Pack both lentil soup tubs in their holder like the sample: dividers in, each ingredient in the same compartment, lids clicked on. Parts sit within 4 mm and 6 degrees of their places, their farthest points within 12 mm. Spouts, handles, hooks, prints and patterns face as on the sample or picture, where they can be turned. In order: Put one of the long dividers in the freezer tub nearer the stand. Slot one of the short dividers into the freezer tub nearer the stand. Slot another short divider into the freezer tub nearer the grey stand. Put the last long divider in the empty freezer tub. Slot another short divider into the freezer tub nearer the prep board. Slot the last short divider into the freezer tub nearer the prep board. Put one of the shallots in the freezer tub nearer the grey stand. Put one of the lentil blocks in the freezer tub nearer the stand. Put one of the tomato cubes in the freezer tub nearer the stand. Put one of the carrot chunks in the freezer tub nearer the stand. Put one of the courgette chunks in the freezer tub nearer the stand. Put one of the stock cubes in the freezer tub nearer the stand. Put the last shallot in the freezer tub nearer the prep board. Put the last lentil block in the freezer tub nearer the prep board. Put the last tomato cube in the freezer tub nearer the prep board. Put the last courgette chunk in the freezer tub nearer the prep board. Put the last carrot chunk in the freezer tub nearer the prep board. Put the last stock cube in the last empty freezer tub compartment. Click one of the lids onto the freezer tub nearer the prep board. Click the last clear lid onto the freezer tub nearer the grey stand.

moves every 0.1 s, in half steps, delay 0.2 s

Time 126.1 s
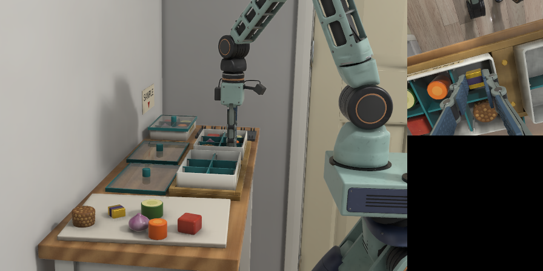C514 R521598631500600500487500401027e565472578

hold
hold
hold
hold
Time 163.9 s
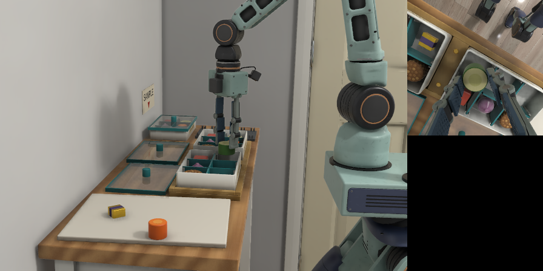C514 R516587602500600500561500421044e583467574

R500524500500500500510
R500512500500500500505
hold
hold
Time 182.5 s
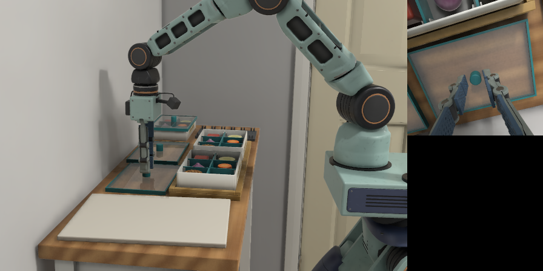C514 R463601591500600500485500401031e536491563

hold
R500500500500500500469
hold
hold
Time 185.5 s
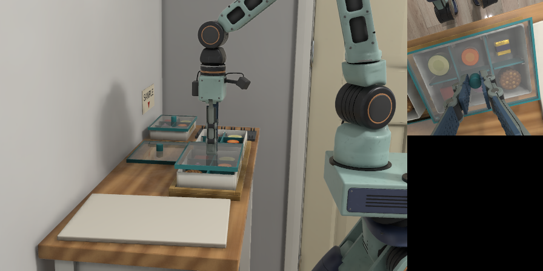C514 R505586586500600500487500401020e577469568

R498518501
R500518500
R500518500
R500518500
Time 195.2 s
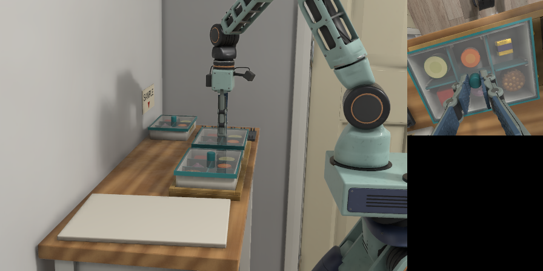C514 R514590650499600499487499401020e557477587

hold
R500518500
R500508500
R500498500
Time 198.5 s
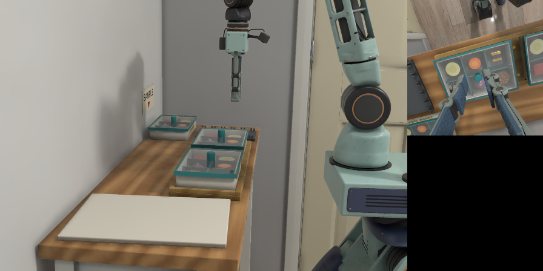C514 R524563648500600499487499401030e575469581

hold
hold
hold
hold
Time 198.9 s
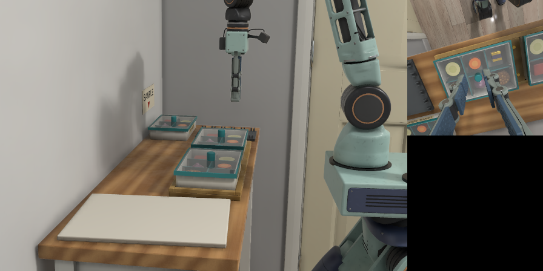C514 R524563648500600499487499401030e575469581

done
